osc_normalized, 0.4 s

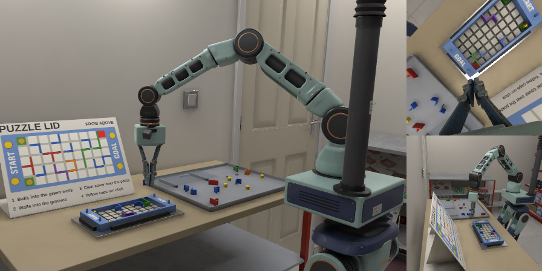R 536 317 89, 0 -1 -100, 42 91 -1, 3. Base. Camera -516 1041 459, 73 -67 -17, -67 -74 3

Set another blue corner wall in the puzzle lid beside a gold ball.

[-0.203, 0.691, -0.006, 0.002, 0.003, 0.471, 1.00, 0.000, 0.000, 0.000]
